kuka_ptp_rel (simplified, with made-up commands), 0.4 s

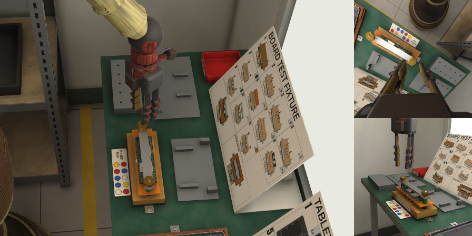R joints 23 15 36 95 0 34 154, 518 -203 160, 0 0 -100, -6 100 0, 40. Torso joints 266. Camera -51 -949 1386, 41 44 -80, 79 -61 7

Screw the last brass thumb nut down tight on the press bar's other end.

PTP_REL {A1 -0.02, A2 -3.46, A3 -2.22, A4 0.96, A5 -0.04, A6 4.64, A7 0.05}
GRIP(79.7)
